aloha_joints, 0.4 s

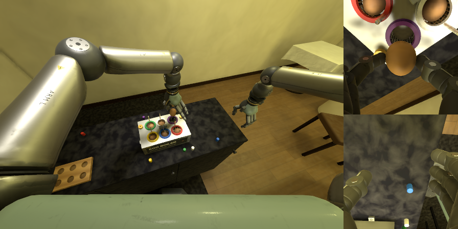R joints 104 53 -125 84 -67 10 -85, 558 -430 1030, 0 -1 -100, -90 -43 1, 77, tips 0 -49 145, 23 47 147, 0 46 147, -23 47 146. L joints 102 3 -114 74 -70 19 45, 576 -9 1083, -2 -2 -100, 46 89 -3, 36, tips 0 28 145, 23 -88 141, 0 -26 147, -23 -81 144. Torso joints 889. Base. Head 0 52. Camera 132 -3 1613, 62 0 -79, 0 -100 0
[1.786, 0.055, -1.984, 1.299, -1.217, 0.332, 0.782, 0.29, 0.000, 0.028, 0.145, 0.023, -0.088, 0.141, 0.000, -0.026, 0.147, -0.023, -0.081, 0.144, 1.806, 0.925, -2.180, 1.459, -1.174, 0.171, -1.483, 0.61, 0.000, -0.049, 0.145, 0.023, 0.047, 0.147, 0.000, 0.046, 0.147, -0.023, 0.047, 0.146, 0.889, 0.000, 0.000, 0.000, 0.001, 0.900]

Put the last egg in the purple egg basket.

[1.701, 0.045, -2.019, 1.257, -1.164, 0.276, 0.763, 0.17, 0.000, 0.019, 0.143, 0.023, -0.090, 0.140, 0.000, -0.012, 0.142, -0.023, -0.081, 0.144, 1.806, 0.925, -2.180, 1.459, -1.174, 0.171, -1.483, 0.62, 0.000, -0.049, 0.145, 0.023, 0.047, 0.147, 0.000, 0.047, 0.147, -0.023, 0.047, 0.147, 0.889, 0.000, 0.000, 0.000, -0.001, 0.900]
